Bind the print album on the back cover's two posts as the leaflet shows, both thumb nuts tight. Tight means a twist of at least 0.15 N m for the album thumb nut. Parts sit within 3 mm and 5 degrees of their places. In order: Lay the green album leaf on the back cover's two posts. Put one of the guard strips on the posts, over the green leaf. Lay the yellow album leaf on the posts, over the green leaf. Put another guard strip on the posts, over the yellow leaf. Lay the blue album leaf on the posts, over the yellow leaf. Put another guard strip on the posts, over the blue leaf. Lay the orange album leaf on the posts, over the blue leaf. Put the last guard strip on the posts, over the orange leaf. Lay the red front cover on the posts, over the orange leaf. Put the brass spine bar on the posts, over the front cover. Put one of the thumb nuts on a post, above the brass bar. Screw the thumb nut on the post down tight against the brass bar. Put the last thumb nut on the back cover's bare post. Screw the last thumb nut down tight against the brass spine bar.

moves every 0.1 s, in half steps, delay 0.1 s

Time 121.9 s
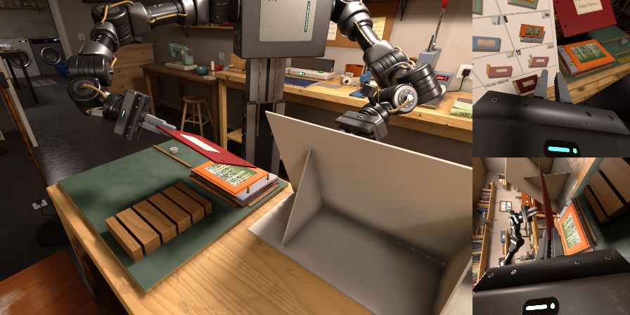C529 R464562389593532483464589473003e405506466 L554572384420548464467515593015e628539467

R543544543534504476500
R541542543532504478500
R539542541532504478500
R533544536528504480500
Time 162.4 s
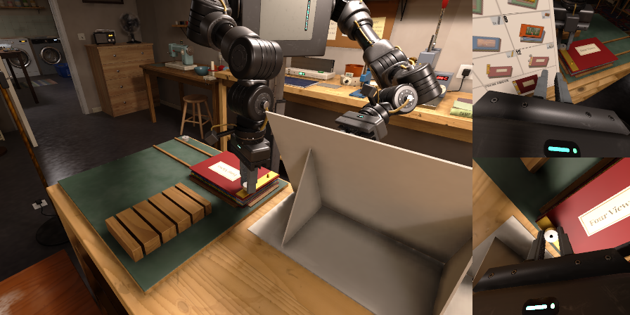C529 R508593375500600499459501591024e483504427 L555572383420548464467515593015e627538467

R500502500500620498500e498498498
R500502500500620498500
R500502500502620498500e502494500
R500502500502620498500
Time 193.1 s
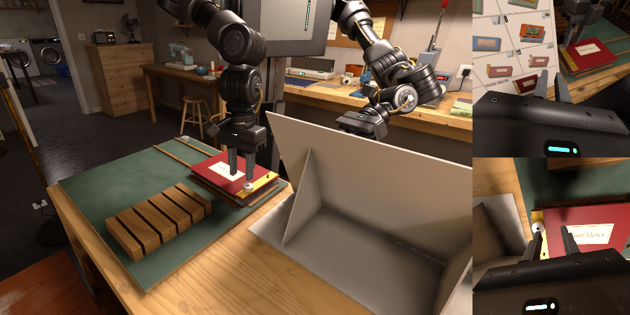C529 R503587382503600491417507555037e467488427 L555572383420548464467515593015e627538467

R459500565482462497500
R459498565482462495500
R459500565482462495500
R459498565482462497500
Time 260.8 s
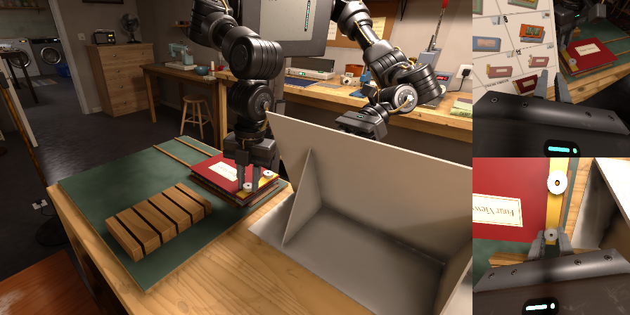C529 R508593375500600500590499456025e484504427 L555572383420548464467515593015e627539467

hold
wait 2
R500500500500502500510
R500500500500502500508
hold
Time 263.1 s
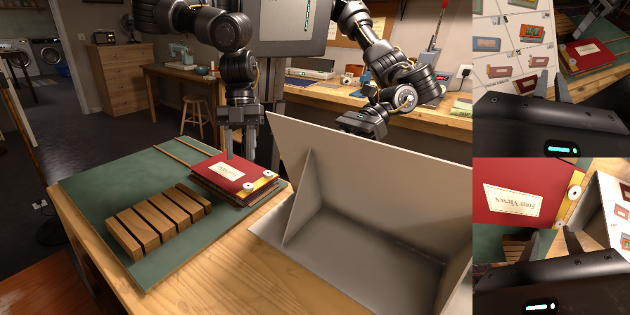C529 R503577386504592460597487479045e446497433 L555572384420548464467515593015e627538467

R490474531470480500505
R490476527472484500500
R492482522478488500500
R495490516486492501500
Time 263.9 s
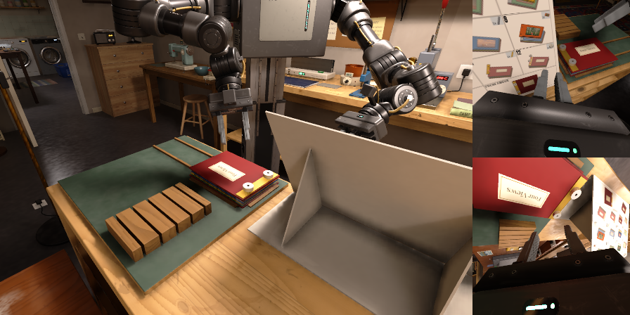C529 R500570394512577437599485500050e432498441 L554572384420548464467515593015e627539467

hold
hold
hold
hold
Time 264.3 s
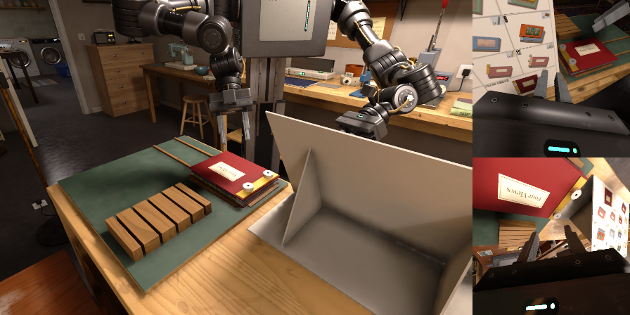C529 R500571394512577437599485500050e432499441 L555572384420548464467515593015e627539467

hold
hold
hold
hold
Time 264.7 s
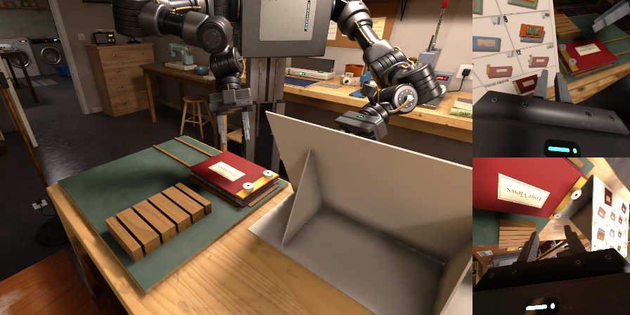C529 R500571394512577437599485500050e432498441 L555572384420548464467515593015e627539467

done
